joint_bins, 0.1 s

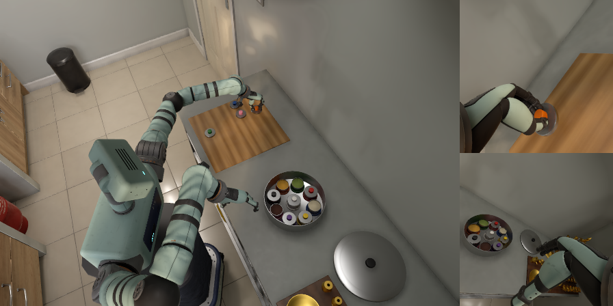R joints 144 46 -88 109 -110 97 -117, 404 22 368, 0 0 -100, 100 0 0, 81, tips 13 -10 103, 18 89 104, 3 90 105. L joints -2 82 11 73 99 -59 16, 428 685 80, 0 0 -100, -94 -34 0, 14, tips 14 -27 104, 18 -53 105, 3 -53 105. Torso joints 228. Base. Camera 489 -365 1232, -12 55 -82, 99 8 -9

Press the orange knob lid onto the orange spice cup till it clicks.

128 128 128 128 128 128 128 255 128 128 128 128 128 128 128 128 128 122 136 129 144 121 128 155 0 128 128 128 128 128 128 128 128 128 128 128 128 128
